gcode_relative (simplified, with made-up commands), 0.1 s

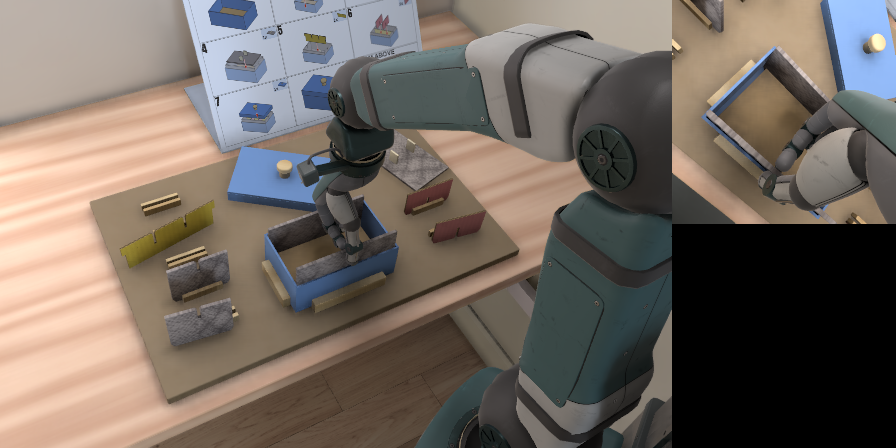R 344 -132 91, -52 28 -81, 71 -39 -59, 0, tips 19 39 123, 19 51 107, 6 44 68. Base. Camera 117 355 777, 30 -57 -76, -85 -52 6

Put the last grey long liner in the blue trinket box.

G91 G1 X-0.7 Y0.0 Z-3.4
